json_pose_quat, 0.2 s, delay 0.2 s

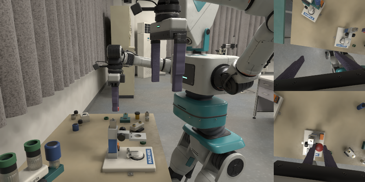R 476 -28 996, 1 -1 -100, -31 -95 1, 30. L 400 330 1180, 0 0 -100, 0 -100 0, 128. Base. Camera 641 820 1284, -30 -93 -24, -95 30 0
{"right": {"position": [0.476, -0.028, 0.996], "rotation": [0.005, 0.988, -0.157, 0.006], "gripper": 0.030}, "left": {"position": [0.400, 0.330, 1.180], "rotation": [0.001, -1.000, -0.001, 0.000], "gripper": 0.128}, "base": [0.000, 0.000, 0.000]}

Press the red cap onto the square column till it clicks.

{"right": {"position": [0.496, 0.011, 0.984], "rotation": [0.002, 0.989, -0.146, 0.012], "gripper": 0.000}, "left": {"position": [0.400, 0.331, 1.180], "rotation": [0.000, -1.000, -0.001, 0.000]}}
